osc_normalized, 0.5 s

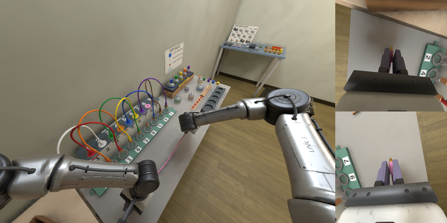R 524 -324 62, 32 -45 -83, -91 -40 -13, 12. L 318 77 58, -16 53 -83, 84 51 16, 12. Base. Camera 232 -35 600, 62 -30 -73, -43 -90 0

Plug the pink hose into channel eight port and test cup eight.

[-0.011, -0.044, 0.224, 0.536, 0.064, -0.102, 1.00, 0.023, -0.071, 0.203, -0.343, -0.421, 0.150, 1.00, 0.000, 0.000, 0.000]
